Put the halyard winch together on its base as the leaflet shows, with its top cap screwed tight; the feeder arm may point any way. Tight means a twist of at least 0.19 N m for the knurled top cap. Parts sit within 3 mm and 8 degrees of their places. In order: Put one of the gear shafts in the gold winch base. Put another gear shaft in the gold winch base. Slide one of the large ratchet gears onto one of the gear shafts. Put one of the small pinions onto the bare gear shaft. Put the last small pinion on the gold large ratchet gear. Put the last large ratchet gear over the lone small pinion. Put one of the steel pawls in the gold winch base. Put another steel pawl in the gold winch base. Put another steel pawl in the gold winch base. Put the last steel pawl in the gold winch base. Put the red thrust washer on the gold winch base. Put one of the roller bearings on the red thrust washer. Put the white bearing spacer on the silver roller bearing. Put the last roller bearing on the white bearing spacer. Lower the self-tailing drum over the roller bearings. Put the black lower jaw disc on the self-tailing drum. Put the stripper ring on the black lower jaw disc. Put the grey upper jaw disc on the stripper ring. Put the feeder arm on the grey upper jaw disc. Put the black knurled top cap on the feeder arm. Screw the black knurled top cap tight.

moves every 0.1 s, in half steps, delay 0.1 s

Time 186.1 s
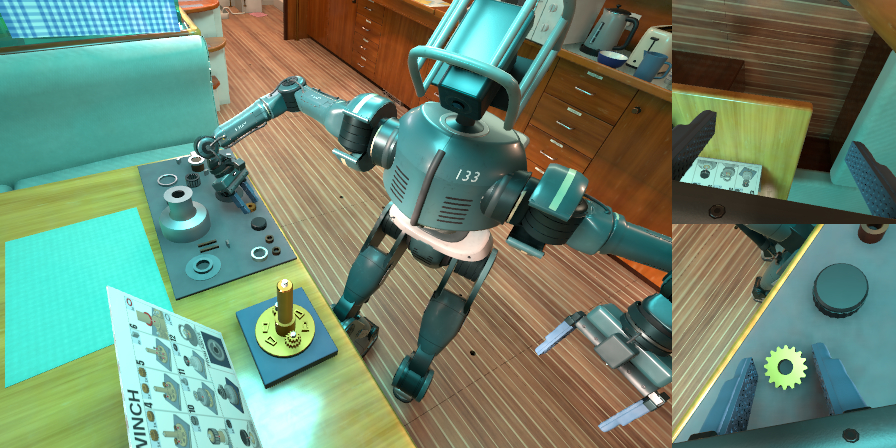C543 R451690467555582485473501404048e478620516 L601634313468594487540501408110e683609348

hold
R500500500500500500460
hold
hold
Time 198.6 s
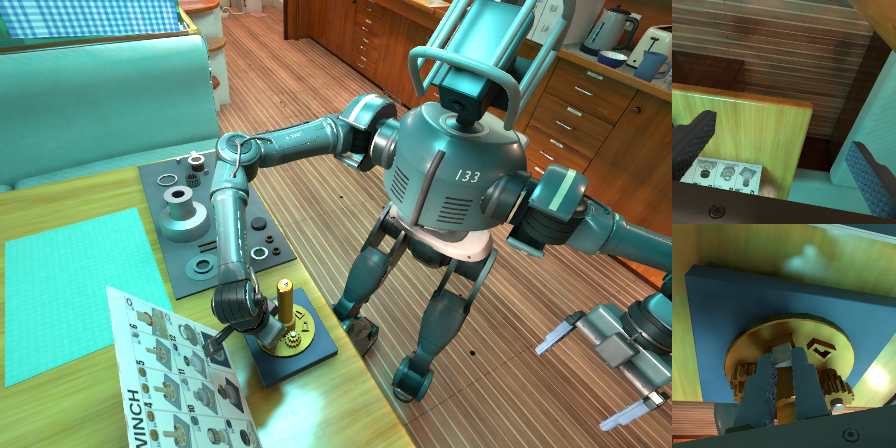C543 R483682354520594528419500559015e459609410 L602634313468594487540501408110e683609348

hold
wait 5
R501498503
R501500503
R502504501
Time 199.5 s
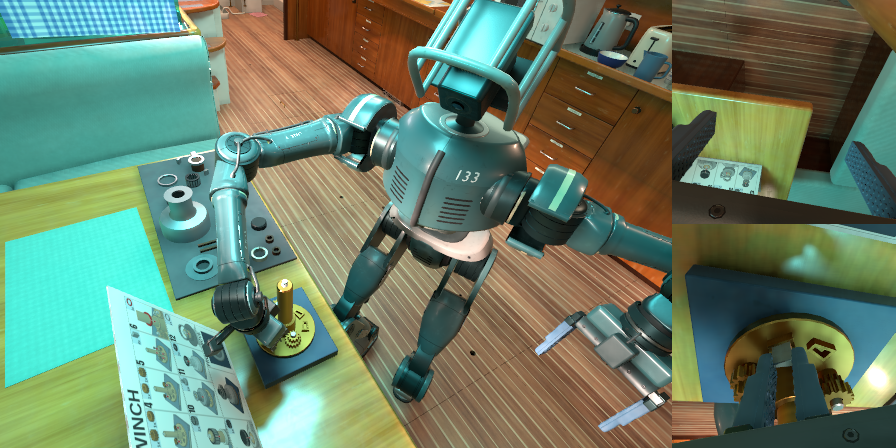C543 R483682355520594528419500559015e459609410 L602634313468594487540501408110e683609348

R500508500
R500510500
R500510500
R500510500
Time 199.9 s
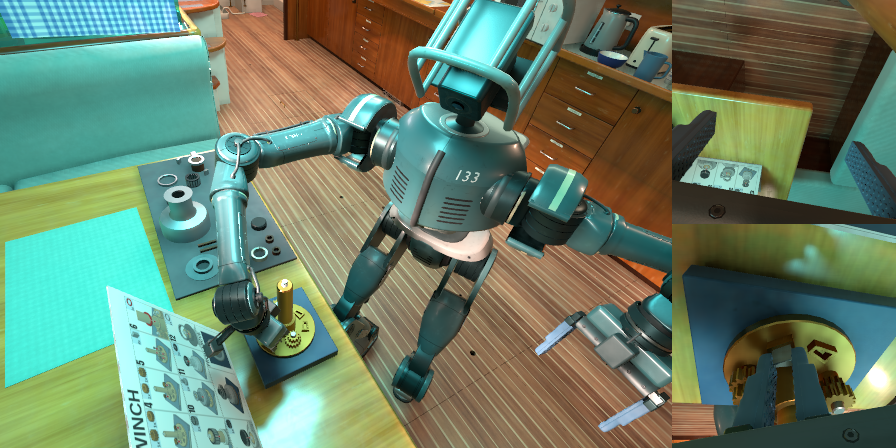C543 R483683355520594528419500559015e459609410 L602634313468594487540501408110e683609348

hold
R500506500
R500500500
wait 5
R500500500500500500514
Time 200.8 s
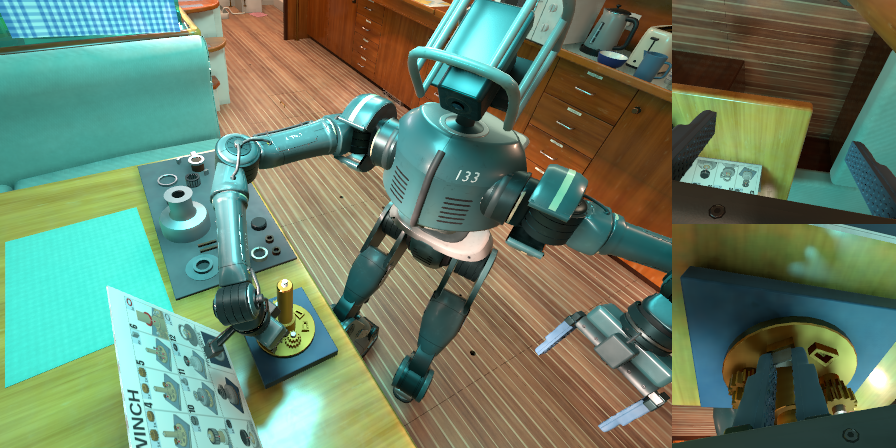C543 R483684355520594528419500559015e459610410 L602634313468594487540501408110e683609348

R498498499500500500508
R496484495
R490466493
R481452501497504501500
